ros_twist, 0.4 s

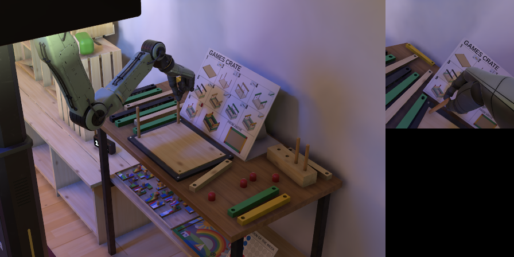R 633 117 142, 1 0 -100, 100 -2 1, 0, tips 12 48 149, 28 65 151, 8 54 85, -14 51 75. Base. Camera -604 -1616 1289, 51 68 -52, 80 -60 0

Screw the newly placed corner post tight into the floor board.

twist: {linear: {x: 0.000, y: 0.000, z: 0.000}, angular: {x: 0.00, y: 0.00, z: 0.00}}
gripper: {position: 0.000}
thumb: {thumb_x: 0.010, thumb_y: 0.000, thumb_z: -0.003}
index: {index_x: -0.007, index_y: -0.001, index_z: -0.003}
middle: {middle_x: 0.000, middle_y: 0.000, middle_z: 0.000}
ring: {ring_x: 0.000, ring_y: 0.000, ring_z: 0.000}
cmd_vel: {linear: {x: 0.000, y: 0.000}, angular: {z: -0.002}}
